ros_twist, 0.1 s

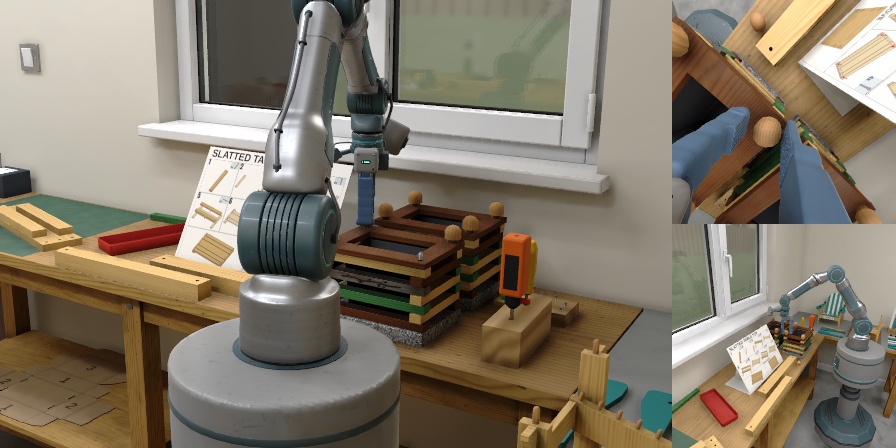R 584 -13 187, -1 0 -100, 99 15 -1, 43. Base. Camera -1130 -325 647, 94 21 -27, 22 -98 0

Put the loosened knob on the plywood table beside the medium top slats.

twist: {linear: {x: -0.022, y: -0.028, z: -0.005}, angular: {x: -0.03, y: 0.00, z: -1.49}}
gripper: {position: 0.043}
cmd_vel: {linear: {x: 0.000, y: 0.000}, angular: {z: 0.00}}
